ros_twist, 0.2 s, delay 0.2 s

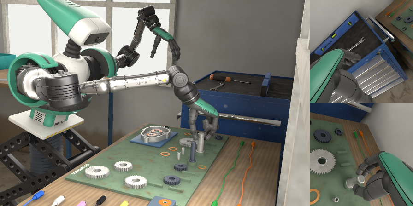R 701 -135 75, 0 0 -100, 70 71 0, 22, tips 15 28 124, 24 65 126, 6 65 125, -10 40 66, -21 39 59. L 379 330 266, 0 0 -100, -100 0 0, 96, tips 15 12 123, 21 -106 124, 4 -106 125, -13 -107 122, -28 -104 102. Base. Camera 962 -1169 422, -37 90 -23, 92 39 5

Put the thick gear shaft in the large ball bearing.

right_twist: {linear: {x: 0.002, y: 0.000, z: -0.001}, angular: {x: 0.00, y: 0.00, z: 0.00}}
right_gripper: {position: 0.000}
right_thumb: {thumb_x: 0.000, thumb_y: 0.005, thumb_z: 0.000}
right_index: {index_x: 0.000, index_y: -0.020, index_z: 0.000}
right_middle: {middle_x: 0.000, middle_y: -0.014, middle_z: 0.000}
right_ring: {ring_x: 0.000, ring_y: 0.000, ring_z: 0.000}
right_little: {little_x: 0.000, little_y: 0.000, little_z: 0.000}
left_twist: {linear: {x: 0.000, y: 0.000, z: 0.000}, angular: {x: 0.00, y: 0.00, z: 0.00}}
left_gripper: {position: 0.096}
left_thumb: {thumb_x: 0.000, thumb_y: 0.000, thumb_z: 0.000}
left_index: {index_x: 0.000, index_y: 0.000, index_z: 0.000}
left_middle: {middle_x: 0.000, middle_y: 0.000, middle_z: 0.000}
left_ring: {ring_x: 0.000, ring_y: 0.000, ring_z: 0.000}
left_little: {little_x: 0.000, little_y: 0.000, little_z: 0.000}
cmd_vel: {linear: {x: 0.000, y: 0.000}, angular: {z: 0.00}}
